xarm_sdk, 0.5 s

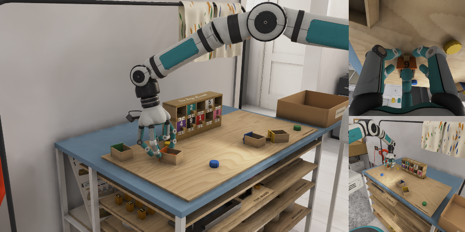R 691 170 42, -26 -2 -97, -75 -63 21, 49, tips 0 -35 147, 33 -11 147, 24 33 147, 12 -17 93, -39 -12 147. Base. Camera 83 1043 487, 51 -80 -30, -84 -54 1
arm.set_servo_cartesian([690.5, 169.7, 41.9, 167.5, 8.7, -51.8])
arm.set_gripper_position(262)
arm.move_thumb(0.0, -35.0, 147.0)
arm.move_index(32.7, -10.6, 146.9)
arm.move_middle(23.9, 33.4, 147.1)
arm.move_ring(12.3, -17.1, 93.1)
arm.move_little(-38.7, -12.4, 146.6)
base.move(0.0, 0.0, 0.0)

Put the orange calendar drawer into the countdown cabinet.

arm.set_servo_cartesian([690.8, 169.8, 41.7, 167.7, 8.7, -51.8])
arm.set_gripper_position(217)
arm.move_index(32.9, -10.5, 146.3)
arm.move_middle(16.8, 22.7, 146.8)
arm.move_ring(12.2, -17.1, 93.4)
arm.move_little(-27.2, -8.8, 146.8)
